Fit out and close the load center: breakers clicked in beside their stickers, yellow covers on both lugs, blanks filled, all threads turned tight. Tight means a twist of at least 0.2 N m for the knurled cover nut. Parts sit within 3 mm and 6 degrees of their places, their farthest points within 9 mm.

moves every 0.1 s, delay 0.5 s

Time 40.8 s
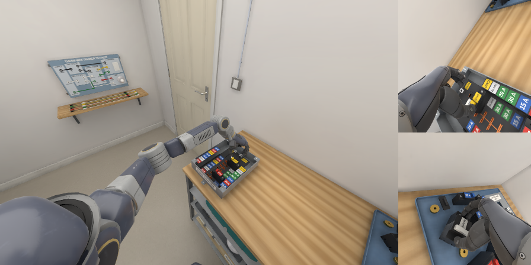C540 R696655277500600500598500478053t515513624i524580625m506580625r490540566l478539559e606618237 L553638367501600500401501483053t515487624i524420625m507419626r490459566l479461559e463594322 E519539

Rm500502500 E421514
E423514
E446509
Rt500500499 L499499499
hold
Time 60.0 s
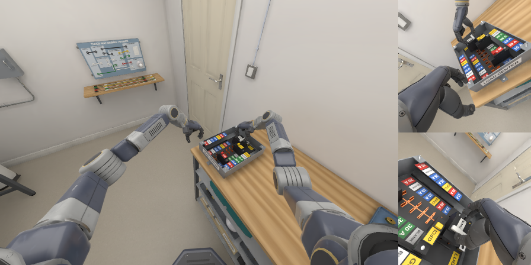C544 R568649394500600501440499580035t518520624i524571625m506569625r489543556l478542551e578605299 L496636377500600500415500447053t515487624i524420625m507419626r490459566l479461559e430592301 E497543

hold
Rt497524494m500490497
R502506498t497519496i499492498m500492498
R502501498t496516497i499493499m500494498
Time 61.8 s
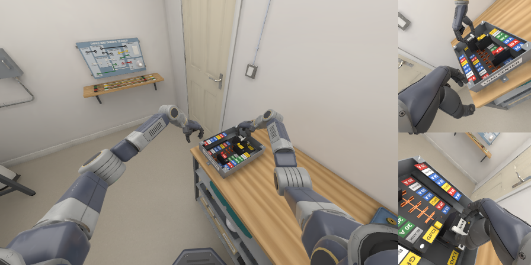C544 R568648392500600500440500580036t516519624i524571625m506570625r489543556l478542551e577606296 L495636376500600500415500447053t515487624i524420625m507419626r490459566l479461559e429591300 E497543

Rt502522495
R500510498
R500508498
R500507498
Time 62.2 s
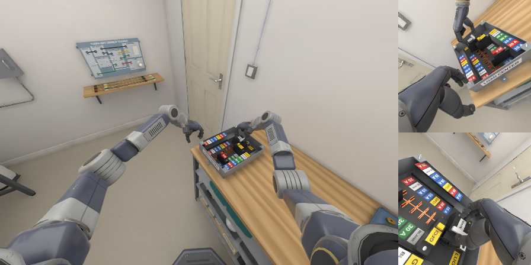C544 R567649393502600502441499581036t516519624i524571625m506570625r489543556l478542551e577608296 L495636377500600500415500447053t515487624i524420625m507419626r490459566l479461559e430591301 E497543

Rt502520496i498491498m500491498e503499500
hold
hold
Rt502518496i499492498m500492498
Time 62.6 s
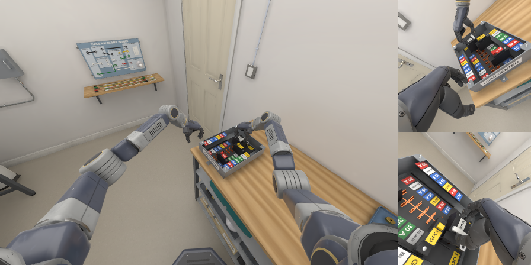C544 R567649393502600502441499581035t516520624i524570625m506570625r489543556l478542551e577607297 L495636377500600500415500447053t515487624i524420625m507419626r490459566l479461559e430592301 E497543

R500504498t502517497i499493498m500493498
R500499498t502516497
R500495498
R500491498t502517497
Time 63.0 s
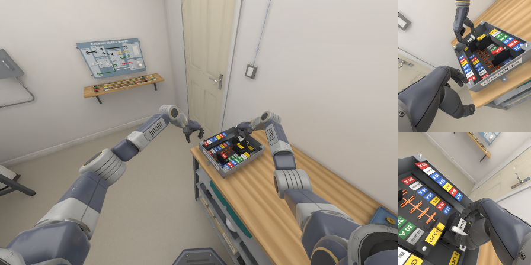C544 R567649393502600502441499580035t516520624i524570625m506570625r489543556l478542551e578607297 L495636377500600500415500447053t515487624i524420625m507419626r490459566l479461559e430591301 E497543

R500490497
Rt501518496i500492498
Rt501517497
R499498499t500516497i499492499
Rt500515497i499493499
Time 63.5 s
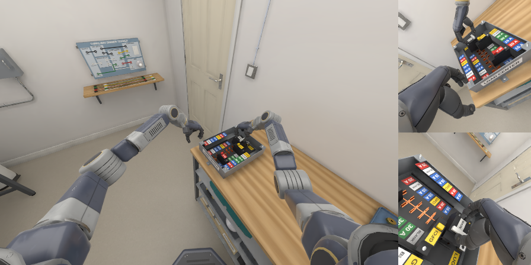C544 R567648392502600501441500580036t517519624i523571625m506570625r489543556l478542551e578607295 L495636376500600500415500447053t515487624i524420625m507419626r490459566l479461559e429591300 E497543

Rt500514497i499494499m500494498
R499498498499500500500t500510498i500495499m500496499
R499498499498500499500t500508499i500496499
R499498499497501497500t500507499i500497499m500497499r500499501
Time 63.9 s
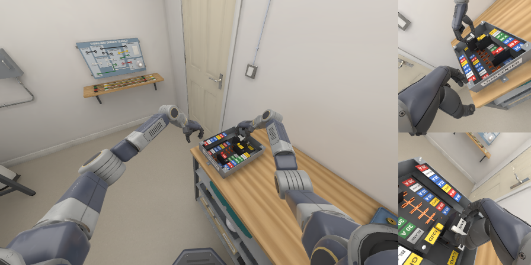C544 R567646392502600502441500580036t517520625i524571625m506570625r489543556l478542551e578607296 L495636376500600500415500447053t515487624i524420625m507419626r490459566l479461559e429591300 E497543

R498498499496501496500l501499501
R498499499496501497500t501510499i499496500m499496499
R498499500496501497500t501513498i499494499m499494498
R499499499497501497500t501516497i499492499m499492498r500501499
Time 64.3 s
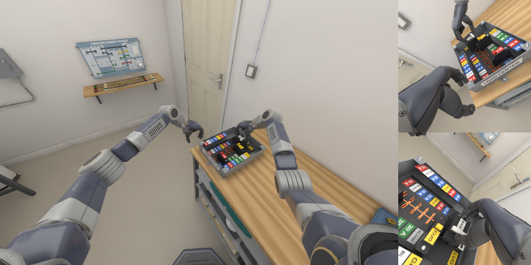C544 R567646392502600500441501580036t516519624i524571625m506570625r489543556l478542551e578606296 L495636376500600500415500447053t515487624i524420625m507419626r490459566l479461559e429591300 E497543

R499498499498500498500t501513497i499493498m500494498l500501499
Rt500510499i499495499m500495499
Rt500507499i500496499m500497499
Rt500506499i500497499r500499501l500499501
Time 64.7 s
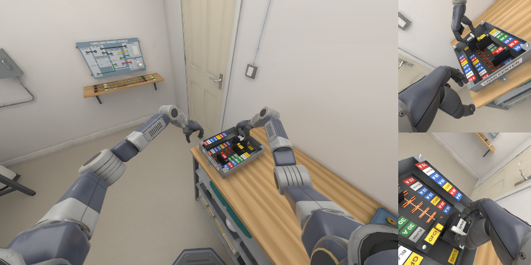C544 R567647392506600495442508581036t517519625i524572626m506571626r490542557l479541552e577603299 L495636376500600500415500447053t515487624i524420625m507419626r490459566l479461559e429591300 E497543

R499499498t500508498i500496499r500499502l501499502
R499502498t501518496i499491498m500492497
R499505498t502529492i498486497m500486495
R499506498t504542483i497478493m500479491
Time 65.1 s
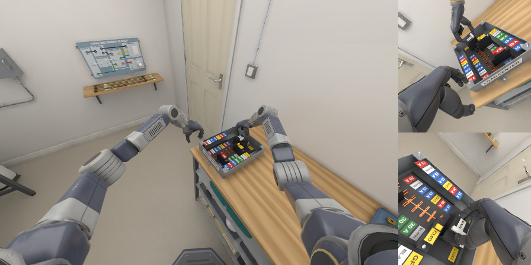C544 R567647392509599492442512581036t517520625i524571625m506570626r490543556l478542551e577601300 L495636376500600500415500447053t515487624i524420625m507419626r490459566l479461559e429591300 E497543

R499505498t504544482i497477493m499478491r500501499l500500499
Rt504542483m499479491r500501498l500501499
Rt503539485i498480494m499481492l500501498
Rt502533489i499484495m500485494r500500498
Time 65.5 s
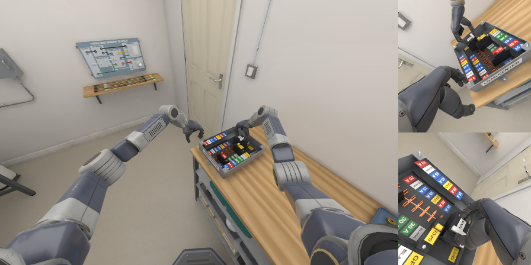C544 R567648392509599492443512581036t517520624i524571625m506570625r490542558l479541553e576602300 L495636376500600500415500447053t515487624i524420625m507419626r490459566l479461559e429591300 E497543

Rt501524493i500488497m500488496
R499502498t501516497i500492499m500492498r500501499
R499505498t500512498i500494499m500495499
R499508498t500510498i500496499m500496499
